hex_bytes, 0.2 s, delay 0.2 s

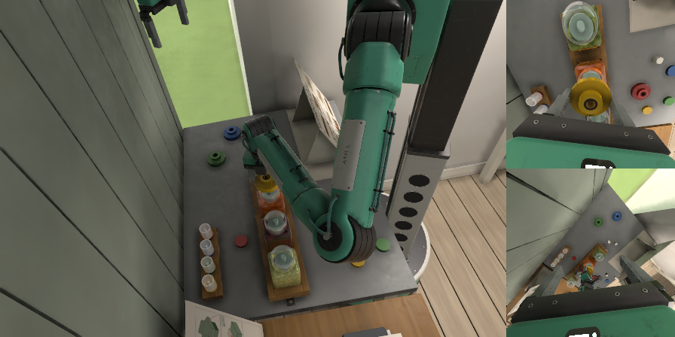R -275 450 889, 0 100 0, 49 0 87, 110. L -69 862 694, -1 100 0, 98 0 -22, 73. Base. Camera 1062, -10 75 65, 99 13 0

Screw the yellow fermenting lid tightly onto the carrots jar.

7FC8017FE80080080000084080185A80080080074F800800800
